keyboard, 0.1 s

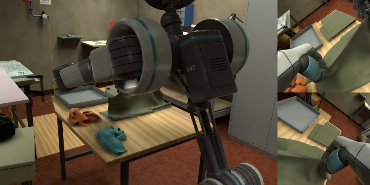R 76 453 1751, 16 96 -23, -54 28 79, 0, tips 21 54 151, 28 71 155, 6 67 153. L -82 508 1581, 16 96 -22, 54 -28 -79, 0, tips 22 -53 150, 30 -70 154, 6 -67 152. Base. Camera 1372, 1 31 95, 100 -3 0

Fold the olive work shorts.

R> d6 r7 s10 j1 L> d5 r4 s8 j1
